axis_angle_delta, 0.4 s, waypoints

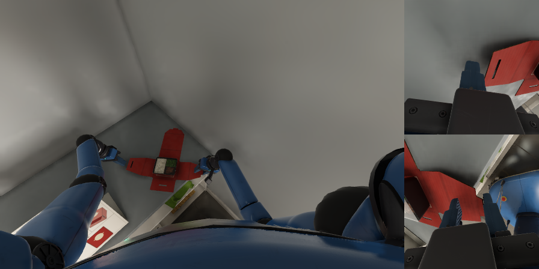R 420 -42 877, 12 46 -88, -21 -86 -47, 36. L 522 365 878, -9 -36 -93, -22 -90 37, 0. Base. Camera 99 -9 1753, 53 -7 -85, -14 -99 0

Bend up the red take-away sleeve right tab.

right position: 0.0 0.0 0.3
left position: 0.0 0.0 0.0
base: 0.0 0.0 0.0
